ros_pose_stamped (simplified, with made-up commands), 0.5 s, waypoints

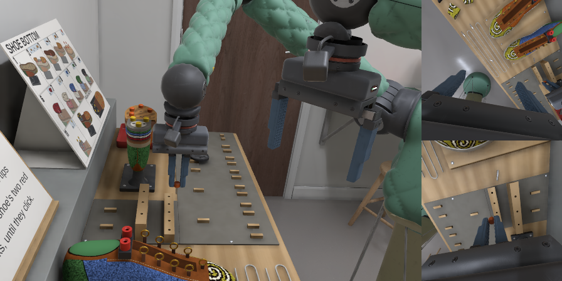R 713 -426 117, 1 0 -100, 75 -66 0, 13. L 769 -116 318, 0 0 -100, 0 -100 0, 110. Camera 1215 82 524, -70 -59 -40, -67 73 10
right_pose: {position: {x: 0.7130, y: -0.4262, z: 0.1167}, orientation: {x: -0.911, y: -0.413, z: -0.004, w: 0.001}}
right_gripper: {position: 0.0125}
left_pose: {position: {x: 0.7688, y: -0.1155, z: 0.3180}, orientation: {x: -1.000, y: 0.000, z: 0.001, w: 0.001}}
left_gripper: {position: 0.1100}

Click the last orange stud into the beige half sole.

right_pose: {position: {x: 0.6088, y: -0.5726, z: 0.2013}, orientation: {x: -0.911, y: -0.413, z: 0.000, w: 0.001}}
right_gripper: {position: 0.0000}
left_pose: {position: {x: 0.7693, y: -0.1154, z: 0.3178}, orientation: {x: -1.000, y: 0.000, z: 0.001, w: 0.001}}
